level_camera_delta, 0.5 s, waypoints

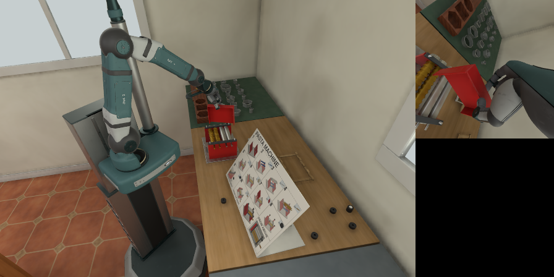R 22 589 993, 44 88 -19, 22 10 97, 10, tips 18 29 107, 18 64 108, 6 45 63. Base. Camera 865, -5 62 78, 100 8 0

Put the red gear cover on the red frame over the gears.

R500499500500500500490t499505498i502490495m500500500 B569509649
